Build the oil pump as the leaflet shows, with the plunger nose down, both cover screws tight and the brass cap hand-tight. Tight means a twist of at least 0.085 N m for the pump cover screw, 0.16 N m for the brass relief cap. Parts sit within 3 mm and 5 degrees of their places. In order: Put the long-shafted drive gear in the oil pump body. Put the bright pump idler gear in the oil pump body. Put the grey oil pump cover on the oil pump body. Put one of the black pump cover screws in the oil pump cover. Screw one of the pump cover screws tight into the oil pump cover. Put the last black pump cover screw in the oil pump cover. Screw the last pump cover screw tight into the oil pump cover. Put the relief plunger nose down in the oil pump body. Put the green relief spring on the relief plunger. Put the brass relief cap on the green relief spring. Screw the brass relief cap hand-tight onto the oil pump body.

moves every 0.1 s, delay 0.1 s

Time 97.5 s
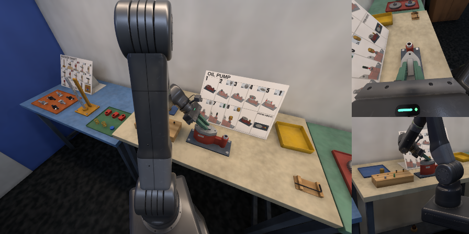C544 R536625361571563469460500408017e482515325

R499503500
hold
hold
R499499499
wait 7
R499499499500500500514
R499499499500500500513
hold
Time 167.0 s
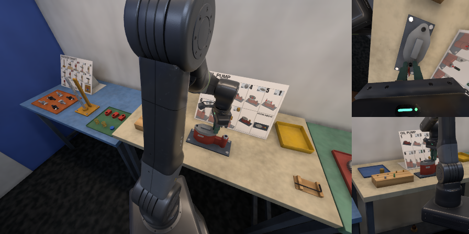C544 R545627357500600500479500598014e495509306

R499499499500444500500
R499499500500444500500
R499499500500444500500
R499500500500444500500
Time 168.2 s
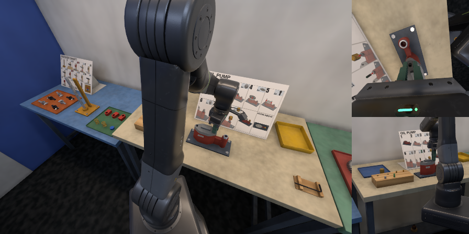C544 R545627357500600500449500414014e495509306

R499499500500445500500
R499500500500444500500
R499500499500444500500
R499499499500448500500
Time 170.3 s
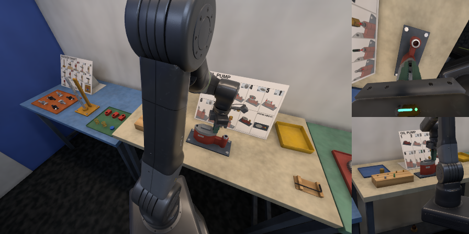C544 R545627357500600500484500401008e495509306

R500499499499556500500
R500499499500556500500
R500499499500556500500
R500499498500556500500
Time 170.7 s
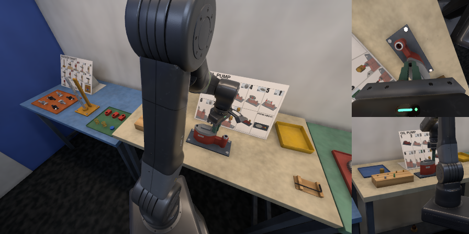C544 R545627357499600500411500455008e495509306

R500499498499555500500
R499499498499555500500
R499499498499556500500
R499499498500556500500
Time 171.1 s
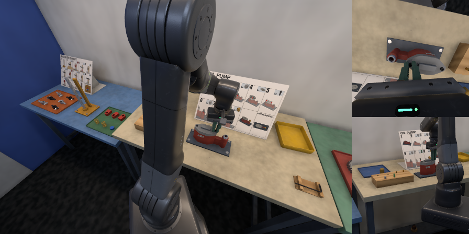C544 R545627357500600500406500535008e495509306

R499499498500556500500
R499499498500556500500
R499499499500556500500
R499499499500556500500
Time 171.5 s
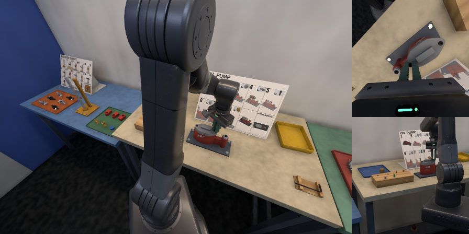C544 R545627357500600501463500593008e495509306

R499499499500555500500
R499499499500555500500
R499499499500556500500
R499499499500556500500
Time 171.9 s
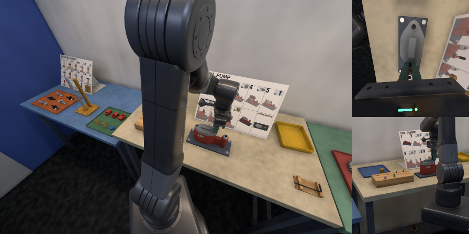C544 R545627357500600500534500594008e495509306

R499499499500556500500
R499499499500556500500
R499499499500556500500
R499499500500556500500
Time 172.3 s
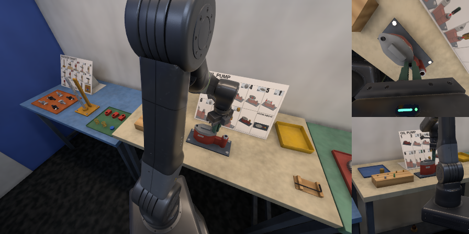C544 R545627357500600500596500529008e495509306

R499499500500555500500
R499499500500543500500
R499499500500521500500
R499499500500506500500
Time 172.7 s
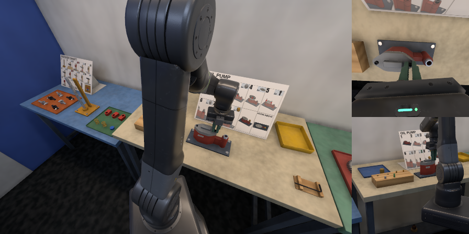C544 R545627357500600500596500471008e495509306

hold
hold
R499499500500499500515
R499499500501499500506
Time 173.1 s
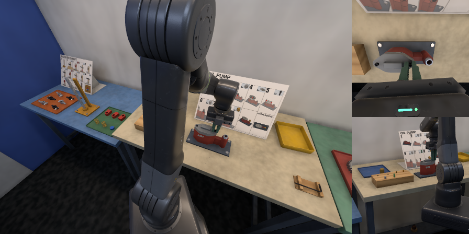C544 R545627357500600499595500469008e495509306

R499499500501500500500
hold
hold
hold
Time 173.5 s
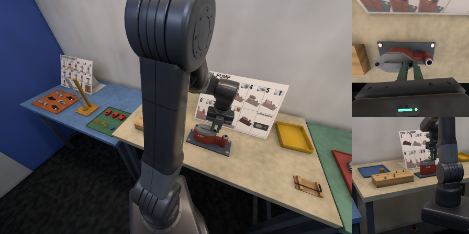C544 R545627357500600500595500469014e495509306

R500500499500488500500
R500500499500466500500
R499500499500450500500
R499499499500445500500
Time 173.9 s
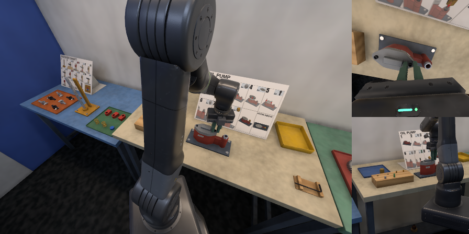C544 R545627357500600500600500502014e495509306

R499499500500444500500
R499499500500444500500
R499500500500444500500
R499500499500444500500
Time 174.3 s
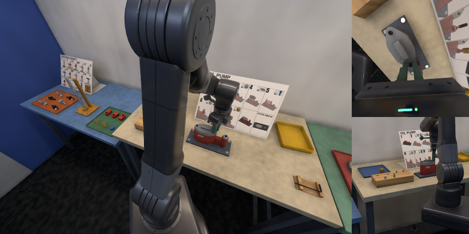C544 R545627357500600500566500575014e495509306

R499500499500444500500
R500499500500444500500
R500499500500444500500
R499500499500444500500
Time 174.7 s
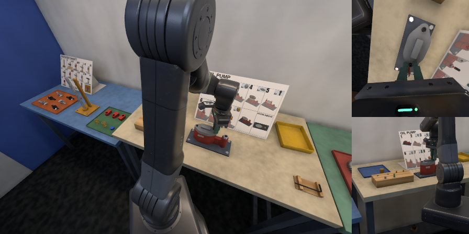C544 R545627357500600500479500598014e495509306

R499500499500445500500
R499499500500445500500
R499499500500444500500
R499500500500444500500
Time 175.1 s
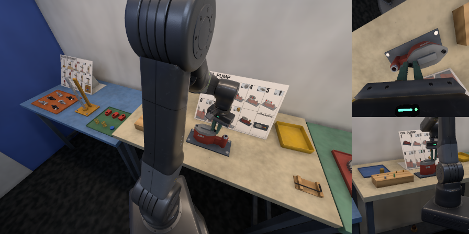C544 R545627357500600500414500550014e495509306

R499500499500444500500
R500500499500444500500
R500499499500444500500
R499499500500445500500
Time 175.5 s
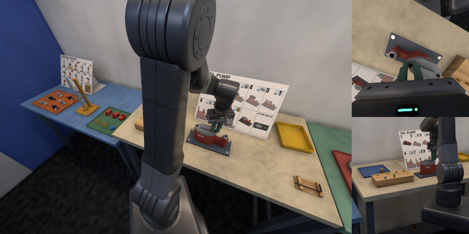C544 R545627357500600500405499470014e495509306

R499499500500445500500
R499500500500444500500
R499500500501444500500
R499500499501444500500
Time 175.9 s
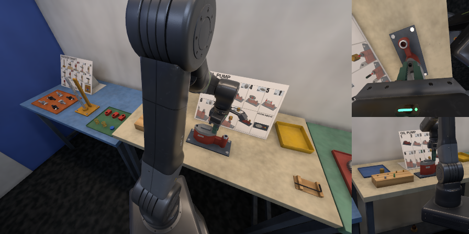C544 R545627357500600500449499414014e495509306

R500499499500444500500
R500499499500444499500
R499500500500444500500
R499500500500445500500
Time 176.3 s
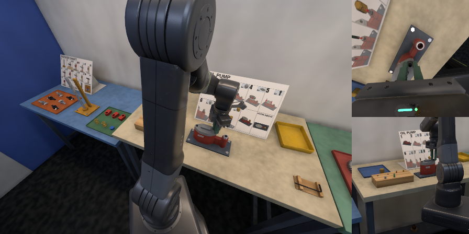C544 R545627357500600500529500404014e495509306

R499499500500457500500
R499499499500479500500
R499500499500494500500
hold
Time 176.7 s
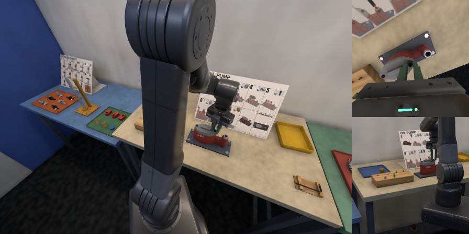C544 R545627357500600499571500430014e495509306

hold
R499499500500501500486
hold
hold
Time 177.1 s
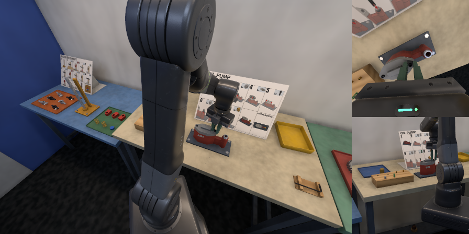C544 R545627357500600499571500430012e495509306

hold
R500500499501512500500
R500500499500534500500
R500500499500550500500
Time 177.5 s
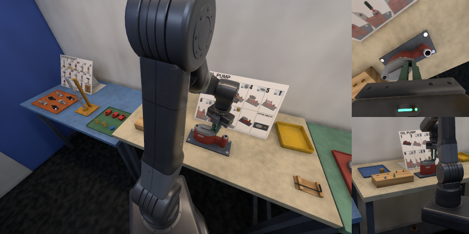C544 R545627357500600500561500421009e495509306

R500500499500556500500
R500500499500556499500
R500500499499556500500
R500500499500556500500
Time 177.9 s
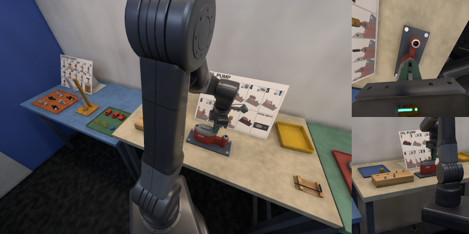C544 R545627357500600500484500401009e495509306

R500500499500556500500
R500500499499556500500
R500500499499556500500
R499500499500556500500
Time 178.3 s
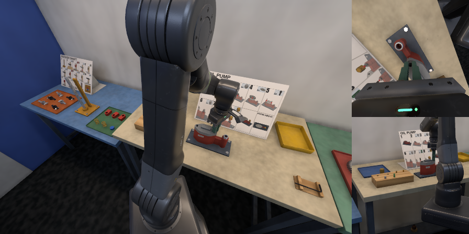C544 R545627357500600500411500455009e495509306

R499500499500555500500
R499500498500555500500
R499500498500556500500
R499500498499556500500
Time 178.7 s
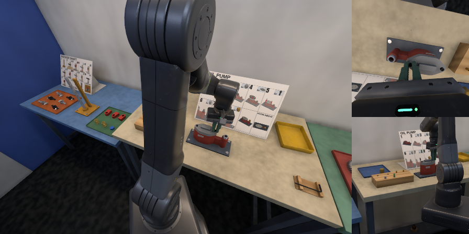C544 R545627357500600501403500525009e495509306

R499500498499556500500
R499500499500556500500
R499500499500556500500
R499500499500556500500
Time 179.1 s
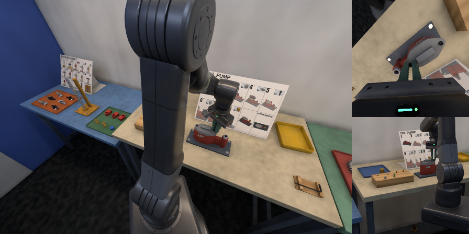C544 R545627357500600500463500593009e495509306

R499500499500555500500
R499500499500555500500
R499500499500556500500
R499500499500556500500
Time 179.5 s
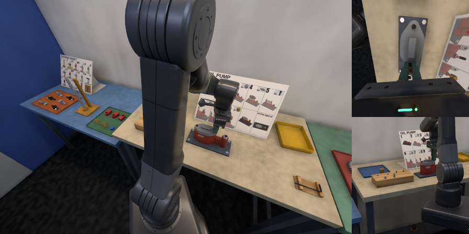C544 R545627357500600500543500590009e495509306

R499500499500556500500
R499500499500556500500
R499500499500556500500
R499500499500556500500
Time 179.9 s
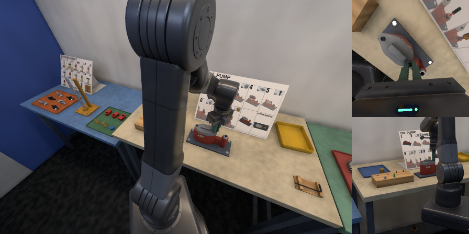C544 R545627357500600500592500538009e495509306

R499500500500555500500
R499499500500543500500
R499499500500521500500
R499499499500506500500
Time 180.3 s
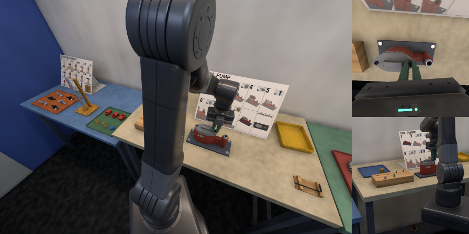C544 R545627357500600500596500471009e495509306

hold
hold
R499499499500500500514
R499499499500500500505
hold
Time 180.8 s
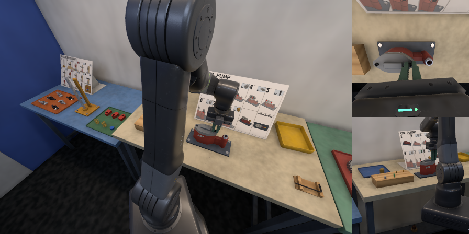C544 R545627357500600500595500469009e495509306

hold
R499500500500487500500
R499500500500465500500
R500500500500450500500
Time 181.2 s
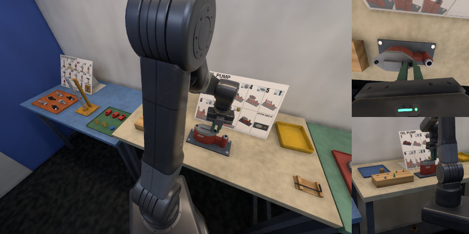C544 R545627357500600500599500483014e495509306

R500499500500445500500
R499499500501444500500
R499499499501444500500
R499500499500444500500
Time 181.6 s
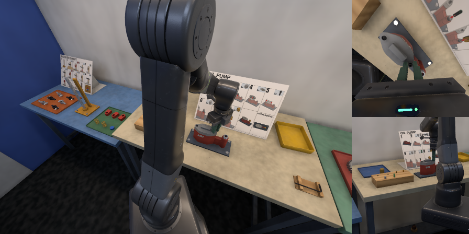C544 R545627357500600500580500560014e495509306

R499500500500444500500
R499500500500444500500
R500499499500445500500
R500499499500445500500
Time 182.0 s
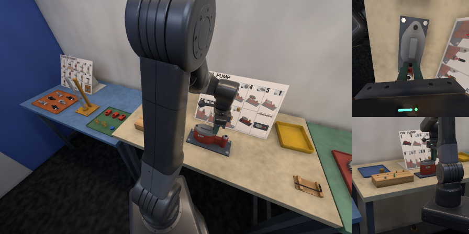C544 R545627357500600500510500600014e495509306

R499500500500444500500
R499500500500444500500
R499500500500444500500
R499499499500444500500
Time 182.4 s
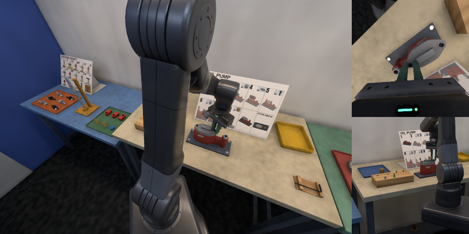C544 R545627357500600500426500567014e495509306

R499499499500444500500
R499499499500445500500
R500500500500445499500
R500500500500444499500
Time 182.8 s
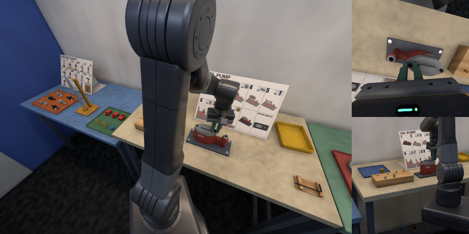C544 R545627357499600500400499501014e495509306

R499500500500444500500
R499499500500444500500
R499499499500444500500
R499500499500444500500
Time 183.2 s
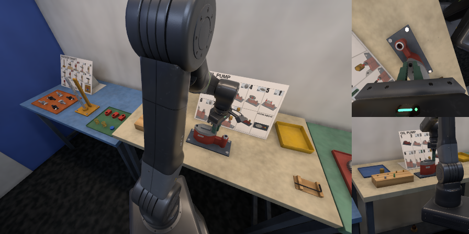C544 R545627357500600500440500420014e495509306

R499500499500444500500
R499500500500445500500
R499499500500445500500
R499499500500444500500
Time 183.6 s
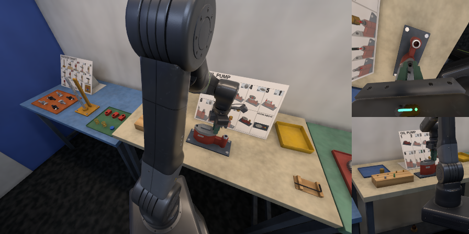C544 R545627357500600500508500400014e495509306

R500499499500444500500
R500500499500457500500
R499500500500479500500
hold
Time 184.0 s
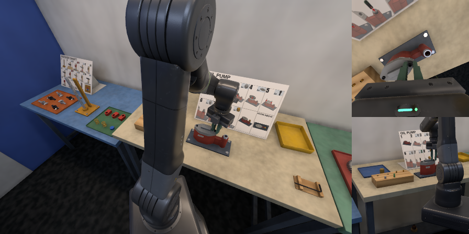C544 R545627357500600499570500428014e495509306

hold
R500499499501500500500
hold
R499500499500500500500
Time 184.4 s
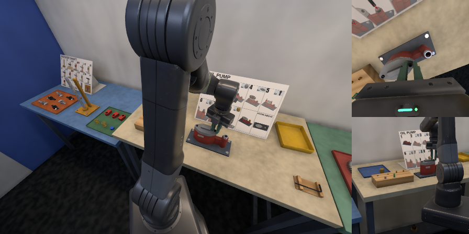C544 R545627357500600500571500430014e495509306

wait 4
R499500500500500500486
hold
hold
hold
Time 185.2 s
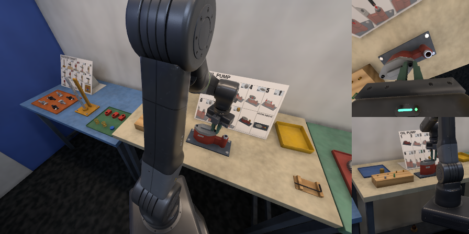C544 R545628357500600500571500430014e495509306

hold
hold
R499500499500513500500
R499500499500535500500
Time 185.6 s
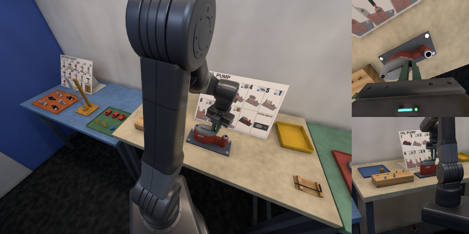C544 R545628357500600500566500425008e495509306

R499500499500550500500
R499500499500555500500
R499500499500556500500
R499500499500555500500
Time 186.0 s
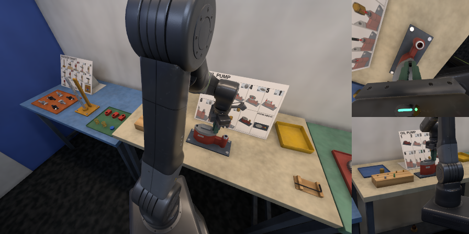C544 R544628357500600500494500400008e495509306

R499500499500555500500
R499500499500556500500
R499500499500556500500
R499500499500556500500
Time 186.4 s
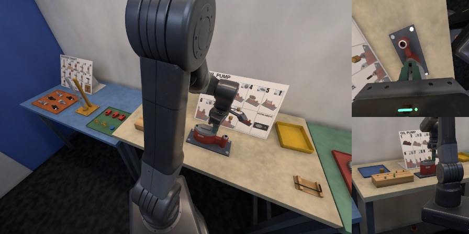C544 R545628357500600500430500429008e495509306

R499500499500556500500
R499500499500556500500
R499500499500556500500
R498500499500557500500
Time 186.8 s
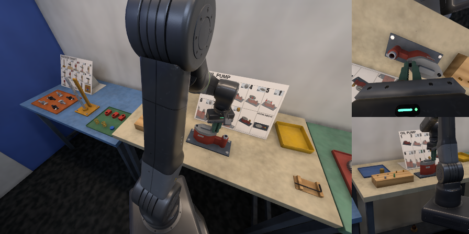C544 R545628357500600500400500504008e495509306

R498500499500557500500
R498500499500556500500
R498500499500556500500
R499500499500556500500
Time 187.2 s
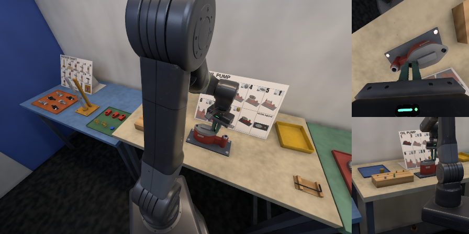C544 R544628357500600500444500583008e495509306

R499500499500556500500
R499500499500556500500
R499500499500556500500
R499500499500556500500
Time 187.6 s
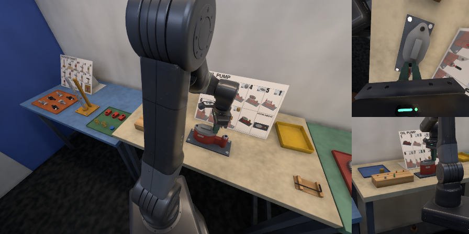C544 R545628357500600500523500597008e495509306

R499500499500556500500
R499500499500556500500
R499500499500556500500
R498500499500556500500
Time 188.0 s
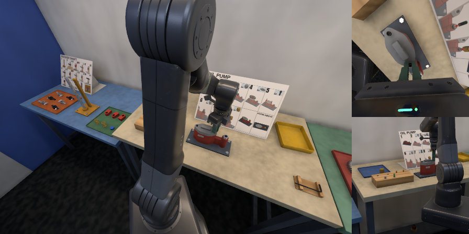C544 R545628357500600500582500557008e495509306

R498500499500556500500
R498500499500556500500
R499500499500544500500
R499500499500522500500
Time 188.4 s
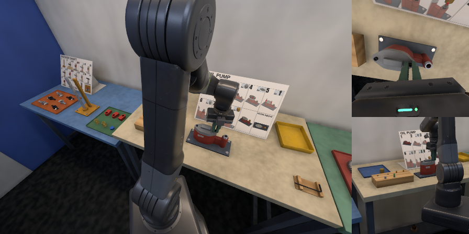C544 R545628357500600500597500474008e495509306

hold
hold
R498500499500499500515
R498500499500500500506
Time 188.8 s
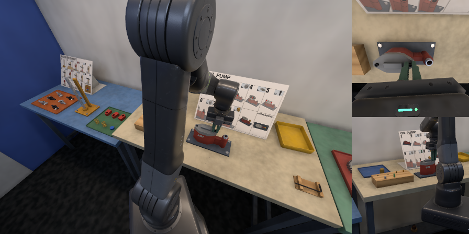C544 R545628357500600500595500469008e495509306

R498500499500500500500
hold
hold
hold
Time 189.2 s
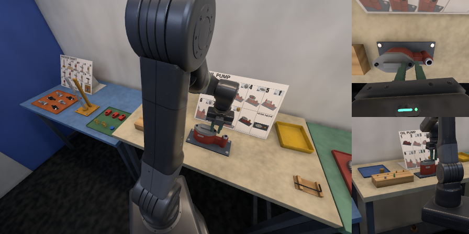C544 R544628357500600500595500469015e495509306

R499500500500496500500
R499500500500477500500
R499500499500456500500
R500500499500446500500
